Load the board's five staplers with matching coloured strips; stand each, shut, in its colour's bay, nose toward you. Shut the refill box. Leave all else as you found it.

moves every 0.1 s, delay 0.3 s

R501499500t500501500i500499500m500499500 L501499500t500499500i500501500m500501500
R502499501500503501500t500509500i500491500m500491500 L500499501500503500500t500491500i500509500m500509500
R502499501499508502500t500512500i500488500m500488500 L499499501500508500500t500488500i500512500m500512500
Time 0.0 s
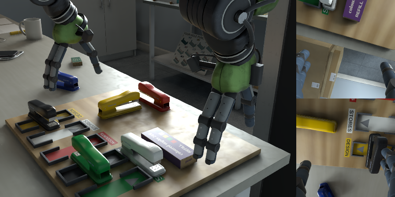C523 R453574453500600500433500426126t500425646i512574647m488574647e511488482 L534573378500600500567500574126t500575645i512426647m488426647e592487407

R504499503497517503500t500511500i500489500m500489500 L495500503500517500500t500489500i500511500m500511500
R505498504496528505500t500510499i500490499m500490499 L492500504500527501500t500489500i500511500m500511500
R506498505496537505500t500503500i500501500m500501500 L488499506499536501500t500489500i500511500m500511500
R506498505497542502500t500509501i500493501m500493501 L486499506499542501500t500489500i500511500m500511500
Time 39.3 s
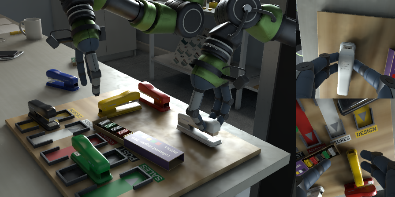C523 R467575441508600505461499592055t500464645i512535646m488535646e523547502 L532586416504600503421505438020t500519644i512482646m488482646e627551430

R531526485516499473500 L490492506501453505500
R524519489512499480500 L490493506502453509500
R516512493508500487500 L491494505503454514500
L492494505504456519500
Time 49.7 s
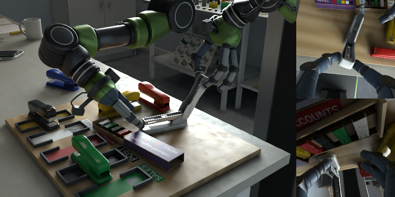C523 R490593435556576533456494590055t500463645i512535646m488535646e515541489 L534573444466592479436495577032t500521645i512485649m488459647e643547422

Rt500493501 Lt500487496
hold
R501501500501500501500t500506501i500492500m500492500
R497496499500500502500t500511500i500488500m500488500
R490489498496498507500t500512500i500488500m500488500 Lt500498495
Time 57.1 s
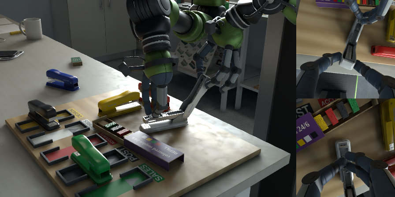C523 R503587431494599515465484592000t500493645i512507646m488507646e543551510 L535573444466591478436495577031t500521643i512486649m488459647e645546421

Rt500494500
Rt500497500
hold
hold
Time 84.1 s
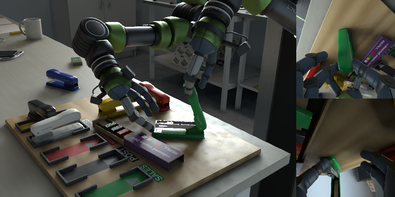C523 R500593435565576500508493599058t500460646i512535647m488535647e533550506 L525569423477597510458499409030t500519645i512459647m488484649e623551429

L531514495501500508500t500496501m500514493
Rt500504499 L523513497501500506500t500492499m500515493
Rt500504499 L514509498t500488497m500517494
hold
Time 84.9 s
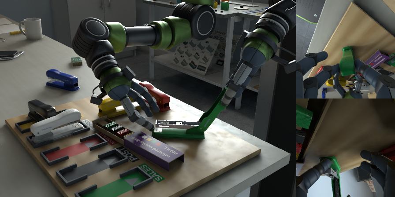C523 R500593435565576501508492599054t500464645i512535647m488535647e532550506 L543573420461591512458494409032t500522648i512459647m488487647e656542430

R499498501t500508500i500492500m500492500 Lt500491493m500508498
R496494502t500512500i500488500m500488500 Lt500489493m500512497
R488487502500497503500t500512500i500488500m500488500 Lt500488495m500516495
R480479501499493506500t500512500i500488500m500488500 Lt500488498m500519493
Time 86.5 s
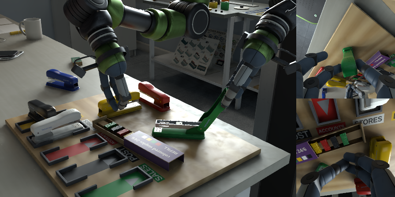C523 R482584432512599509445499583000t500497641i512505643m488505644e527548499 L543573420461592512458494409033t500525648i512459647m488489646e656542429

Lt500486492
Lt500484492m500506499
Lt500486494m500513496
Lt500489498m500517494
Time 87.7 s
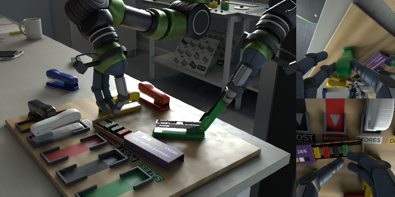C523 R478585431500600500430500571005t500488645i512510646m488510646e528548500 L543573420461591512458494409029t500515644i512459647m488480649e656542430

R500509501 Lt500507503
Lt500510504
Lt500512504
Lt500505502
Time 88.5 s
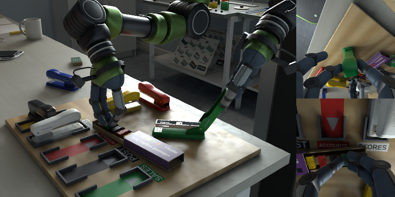C523 R476592429500600500430500571005t500488645i512510646m488510646e528548500 L543573420461592512458494409037t500529649i512459647m488491646e656542429

Lt500484495
Rt500501500i500496500m500501500 Lt500480493
Rt500497500i500496500m500502500 Lt500476491
Rt500503499i500498499m500497499 Lt500475490
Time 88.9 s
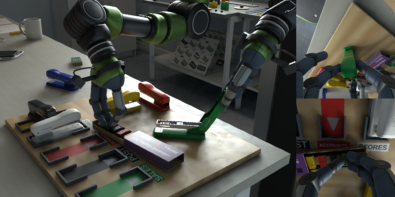C523 R477592429500600500430500571004t500489645i512510646m488510647e528548500 L543573420462592512458494409034t500525647i512459647m488489646e656542429

Rt500507497i500497498m500493498 Lt500476490
Rt500510496i500496497m500492497
Ri500495498
hold
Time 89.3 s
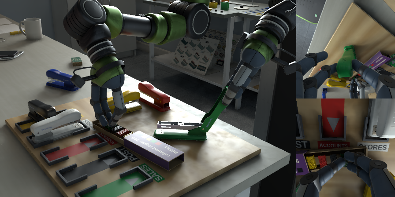C523 R477592429500600499430500571000t500491645i512506646m488508646e528548500 L543573420461591512458494409029t500517645i512459647m488482648e656542430

hold
R501497501
R501492501500501500500
R508485500499507500500
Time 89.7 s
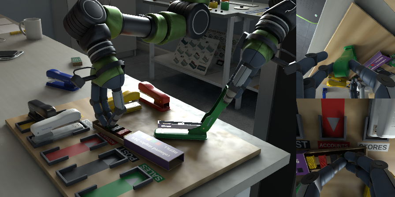C523 R477592429500600500430500571000t500492645i512507646m488506646e528548500 L543573420461591512458495409027t500512644i512459647m488478649e656542430

R520479499497517498500
R534478497496527497500
R545481496494535496500
R551484496493540497500
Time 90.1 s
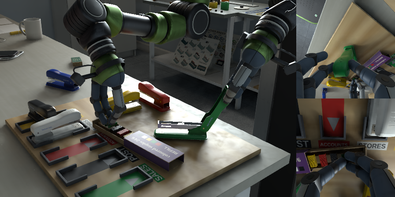C523 R477591429500600500430500572000t500493645i512507646m488507646e528548500 L543573420462591512458495409026t500512644i512459647m488477649e656542430

R554487496492543497500
R553490496491543498500
R550496496491540499500
R539502496493531500500
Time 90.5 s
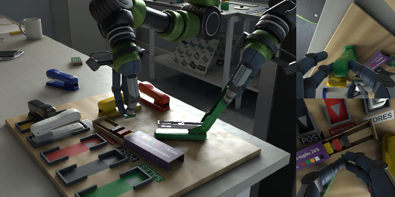C523 R488584428502600495456506589000t500493645i512507646m488507646e539551509 L543573420462591512458495409026t500512644i512459647m488477649e656542430

R525509498495519500500
R512511499497509500500
hold
hold
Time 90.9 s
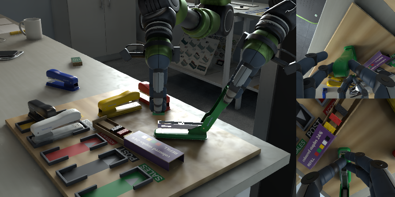C523 R506582427498599485506515599000t500493645i512507646m488507646e551552524 L543573420461591512458495409026t500512644i512459647m488477649e656542430

hold
hold
R501500498499498499500
R502500496498496499500
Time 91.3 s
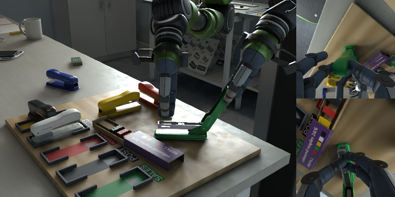C523 R509585426497598482514518597000t500493645i512507646m488507646e553551527 L543573420461591512458495409026t500512643i512459647m488477649e656542430

R503500495497494499500
R503500495497493499500
R502502496
R501503498
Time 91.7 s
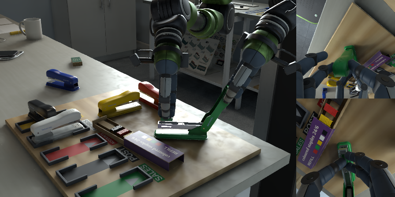C523 R509585426498598482512519598000t500493645i512507646m488507646e553551527 L543573420461591512458495409026t500512643i512459647m488477649e656542430

R501503500
hold
R501501502
R500501503
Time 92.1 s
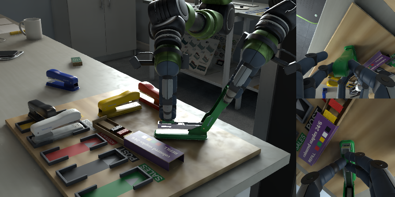C523 R510586424500598479506521598000t500493645i512507646m488507646e553551526 L543573420461591512458495409026t500512643i512459647m488477649e656542430

R500501502
R500502501
hold
hold
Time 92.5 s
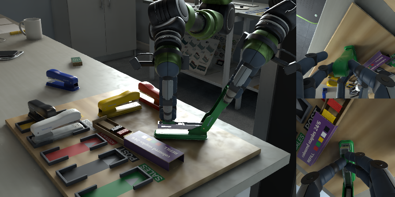C523 R510586424500598479506521598000t500493645i512507646m488507646e553551527 L543573420461591512458495409026t500512643i512459647m488477649e656542430

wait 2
Rt500507497i500496498m500494498
Rt500502499i500499499m500498499
Rt500497500i500503500m500503500
Rt500495500i500504500m500504500
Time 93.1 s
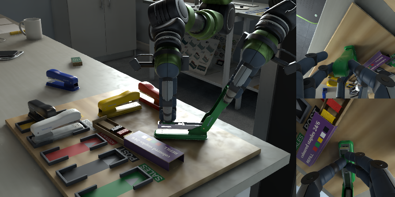C523 R510587424500598479506521598000t500493645i512507646m488507646e553551527 L543573420461591512458495409026t500512643i512459647m488477649e656542430

Rt500495501i500504501
hold
hold
hold
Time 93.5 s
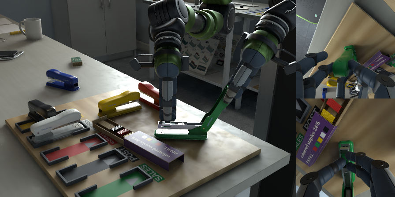C523 R510587424500598479506521598001t500491645i512509646m488508646e553551527 L543573420461591512458495409026t500512643i512459647m488477649e656542430

R501496500
R501490500
R500484500
R500481501
R500484501
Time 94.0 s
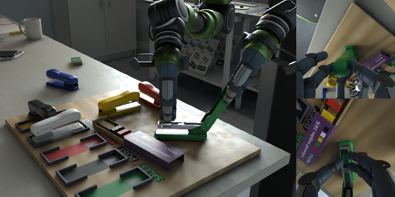C523 R510586424500598479506521598006t500488646i512511647m488511646e553551527 L543573420461591512458495409026t500512643i512459647m488477649e656542430

hold
hold
hold
hold
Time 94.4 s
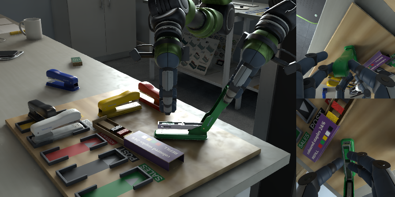C523 R510581424500598479506521598006t500488646i512511647m488511646e553551526 L543573420461591512458495409026t500512643i512459647m488477649e656542430

R498494502501499500500t500496500i500504500m500504500 L495496500499496498500
R493490505502497500500t500488500i500513500m500513500 L488493501499493496500
R479489513504492500500t500480500i500520500m500520500 L476490501499493493500
R465491521507488500500 L467489502499495490500
R452494529509483501500 L460493502498497488500
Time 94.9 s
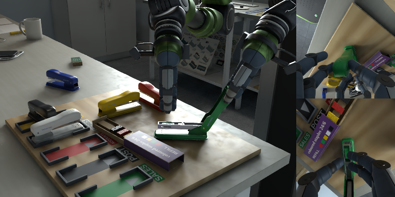C523 R510580425500598479506521598007t500487646i512511647m488511646e552551526 L543573420462592512459495409026t500512643i512459647m488477649e655542429

R445496534511480502500 L458499503498499487500
R446497535511480502500t500499500 L458506503499500487500
R450497532510482502500 L460513503499500487500
R462497525508486502500 L463519503499500488500
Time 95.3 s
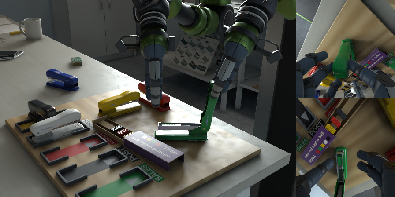C523 R501577430502599486495514599044t500468646i512530647m488530647e549552520 L534570420470595509464497407026t500510643i512459647m488476650e637549429

R473498518506490502500 L467524503499500488500
R486498510 L473528503499500489500
R494498505502497501500 L478528502499500490500
L486525501499500493500
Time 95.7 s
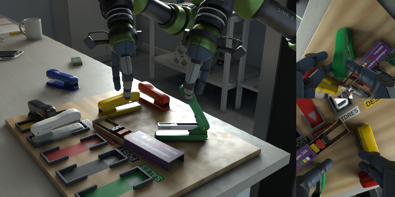C523 R483576441502600497474503596047t500467646i512531647m488531647e540551511 L520573421485598508464502407025t500509642i512459647m488475650e614552429

L491520501499500495500
L495516501499500496500
L497514501500500497500
L498513500500500497500
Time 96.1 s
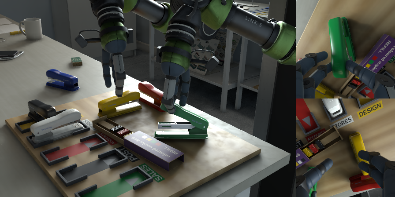C523 R479576444500600500468500595047t500467646i512531647m488531647e537551510 L512582421497600507465505406024t500508641i512459647m488474651e602551430

R501500500 L498512500500500497500
L499508500
hold
hold
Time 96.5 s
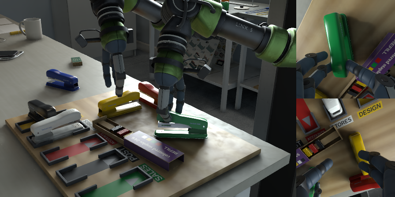C523 R480576444500600500468500595047t500467646i512531647m488531647e537551510 L511586422501600506465506406024t500508641i512459647m488474651e600551430

hold
hold
Lt500506503m500513497
Lt500501500m500501500
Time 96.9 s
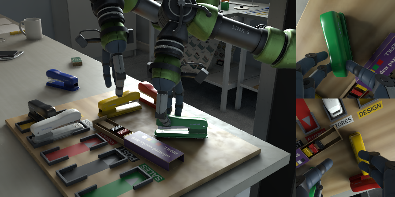C523 R480576444500600500468500595047t500467646i512531647m488531647e537551510 L510589421503600506465507406024t500507641i512459647m488474651e598551430

Lt500501500i500498500m500498500
Lt500499498i500497500m500495500
Lt500501499i500495500m500495499
Lt500511501i500495500m500493498
Lt500518503i500498500m500495497
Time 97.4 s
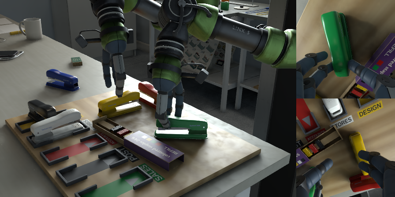C523 R480576444500600500468500595047t500467646i512531647m488531647e537551510 L510589421503600506465507406028t500511642i512459647m488474651e599551430

Lt500520503i500502500m500499497
L501499501500498500500t500515503i500505500m500502498
L501499501500494500500t500504501i500506500m500503499
L501498502499488501500t500499501i500507500
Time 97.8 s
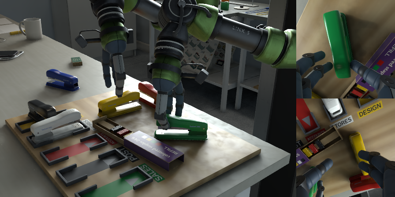C523 R480576444500600500468500595047t500467646i512531647m488531647e537551510 L510589422503600506465507406042t500520643i512454647m488468649e599551430

L501497502499482501500t500497500i500507500m500502500
L501497503498479501500i500507500
L501497502499481500500i500507500
L501498502499486500500i500508500
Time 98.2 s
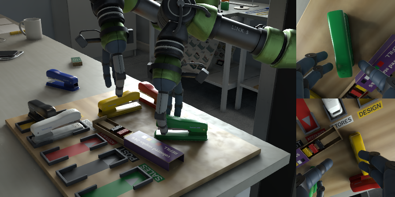C523 R480576444500600500468500595047t500467646i512531647m488531647e537551510 L510589422503600506471507405050t500532645i512460647m488470647e598551430

hold
L501499501
hold
hold
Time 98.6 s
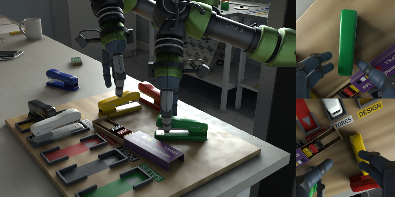C523 R480576444500600500468500595047t500467646i512531647m488531647e537551510 L510588422501600505490505401044t500530645i512467647m488471647e595550431

hold
Lt500495500i500505500m500506500
hold
Lt500495500i500505500m500506500
Lt500495500i500505500m500506500
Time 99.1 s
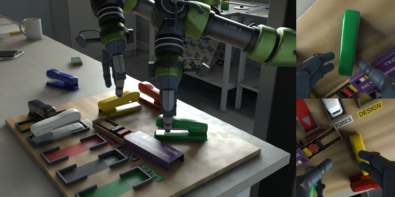C523 R480576444500600500468500595047t500467646i512531647m488531647e537551510 L510588423501600505494505400042t500530645i512472647m488471647e595550431

Lt500495500i500505500m500506500
Lt500495500i500505500m500506500
Lt500495500i500505500m500506500
Lt500501500i500505500m500501500
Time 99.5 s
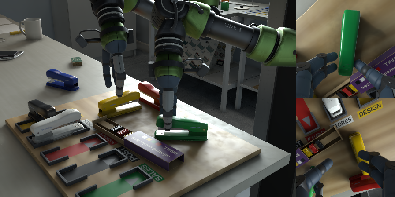C523 R480576444500600500468500595047t500467646i512531647m488531647e537551510 L510588423501600505494505400030t500524645i512477647m488478647e595550431

Lt500499500i500501500m500502499
Lt500490497i500506498m500508497
Lt500481492i500512495m500514494
Lt500476489i500517493m500519492
Lt500478490
hold
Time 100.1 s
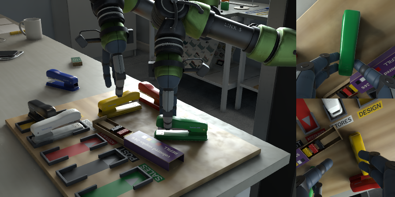C523 R480576444500600500468500595047t500467646i512531647m488531647e537551510 L510588423501600505494505400021t500521646i512482647m488482647e595550431

L501495500500500501500
L501488500500500503500
L501476500500499505500
L502463499499498509500
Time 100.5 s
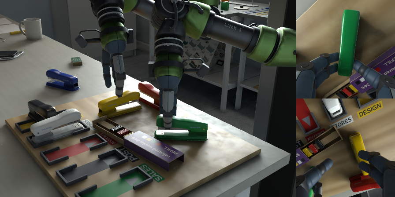C523 R480576444500600500468500595047t500467646i512531647m488531647e537551510 L510588423501600505494505400020t500519645i512482646m488482647e595550431

L501457497499492514500
L501461494499482519500
L499473490501472523500
L498487488503466525500
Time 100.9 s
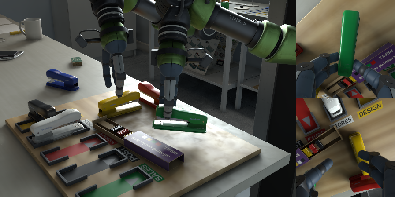C523 R480576444500600500468500595047t500467646i512531647m488531647e537551510 L510580422494600504495504400020t500519645i512482647m488482647e596550431

L497497486505463526500
L496502485508462526500
L496504485510461525500
L495504485513461524500
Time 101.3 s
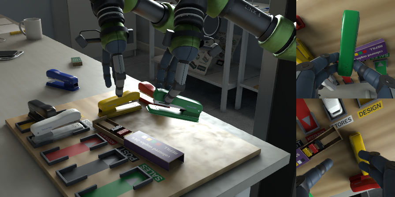C523 R480576444500600500468500595047t500467646i512531647m488531647e537551510 L509572419467594499525508403020t500519645i512482646m488482647e601551431

L495504484516461523500
L495505484518462522500
L494504484520463520500
L494504483522463518500
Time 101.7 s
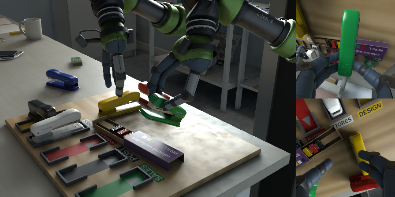C523 R480576444500600500468500595047t500467646i512531647m488531647e537551510 L506573414444582490558530425020t500519645i512482646m488482647e608552430

L493504482525463515500
L493504482527463513500
L492504482529463511500
L492504483529463510500
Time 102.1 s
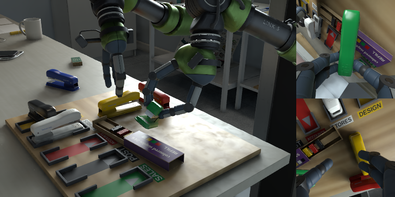C523 R480576444500600500468500595047t500467646i512531647m488531647e537551510 L504574409433572482572556458020t500519645i512482646m488482647e610552429

L492503482529464508500
L492503482530464506500
L492502482530464503500i500518493
L492502482530463501500
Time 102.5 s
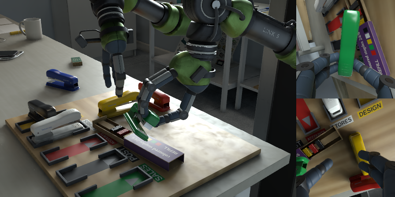C523 R480576444500600500468500595047t500467646i512531647m488531647e537551510 L501576402433570474568572517020t500519645i512482646m488482647e607552428

L492502482529463497500
L492502483529463494500
L491502483528463491500
L491502483526462490500
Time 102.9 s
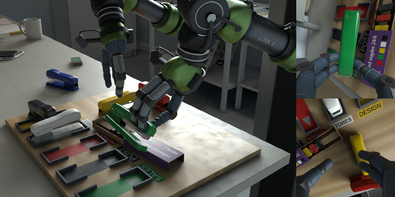C523 R480576444500600500468500595047t500467646i512531647m488531647e537551510 L498577396442577473548560565020t500519645i512482646m488482647e601551426

L491502483524462487500
L492501484522462484500
L492501484521462482500
L491501484518461481500
